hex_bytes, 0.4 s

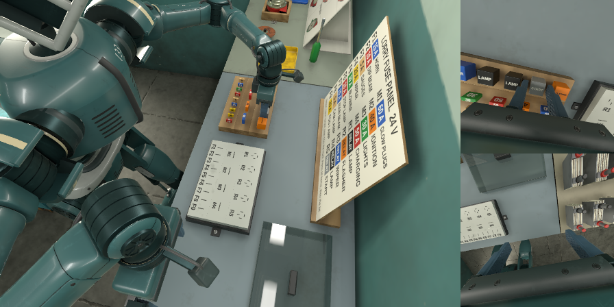R -110 476 109, 0 100 0, -21 0 -98, 110. L 101 674 639, 0 100 0, -23 0 -97, 37. Base. Camera 726, -1 82 57, 100 2 0

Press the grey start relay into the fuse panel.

8008008008008008000007FE7FC859800800800AAE800800800
